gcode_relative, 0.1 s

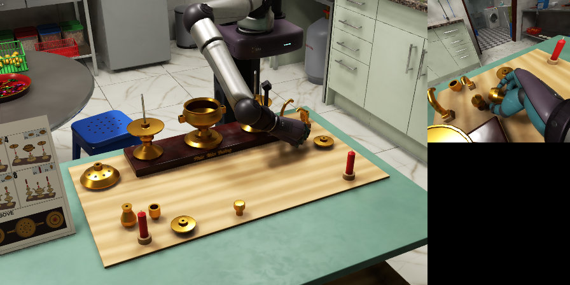R 506 -75 31, -51 48 -72, 68 73 0, 25, tips 15 18 124, 15 73 125, 6 43 75, -10 40 66, -22 39 59. Base. Camera 1683 -828 809, -80 32 -50, 39 92 -3

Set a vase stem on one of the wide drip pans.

G91 G1 X0.0 Y0.0 Z0.0 A0.0 B0.0 C0.0 S19.9
M100 (thumb) 0.2 1.4 0.0
M100 (index) 0.0 -1.6 0.0
